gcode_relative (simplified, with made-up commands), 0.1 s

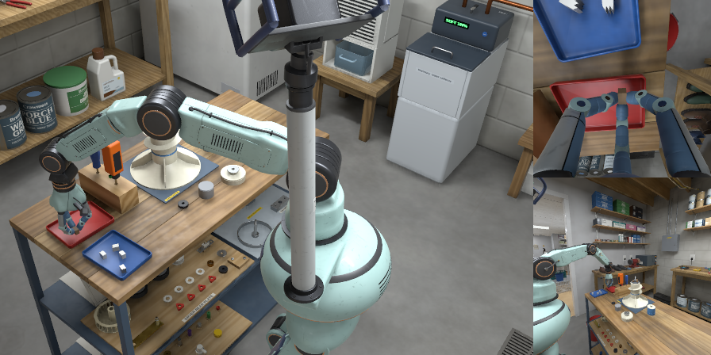R 636 133 825, 0 0 -100, 80 60 0, 7, tips 0 -13 146, 12 7 146, -7 4 143. Base. Camera -331 1098 2045, 29 -72 -63, -92 -40 3

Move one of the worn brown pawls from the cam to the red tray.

G91 G1 X0.3 Y0.8 Z-6.4 A0.0 B0.0 C0.0 S0.0
